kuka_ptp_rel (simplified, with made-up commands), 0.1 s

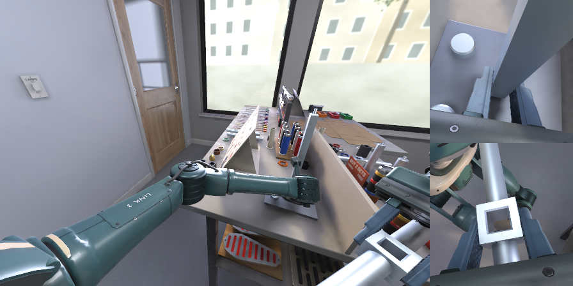R joints 80 61 -59 116 -38 94 -64, 294 -158 223, -48 57 -66, 76 65 0, 40. L joints 79 -5 -92 68 -148 71 80, 611 -114 40, 75 -6 -66, -8 -100 0, 20. Torso joints 273. Base. Head 19 27. Camera 119 29 451, 84 29 -45, 33 -95 0

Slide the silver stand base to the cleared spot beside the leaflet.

R: GRIP(0.0)
L: PTP_REL {A1 -0.11, A2 0.26, A3 0.09, A4 1.78, A5 -0.08, A6 1.55, A7 1.13}
L: GRIP(0.0)
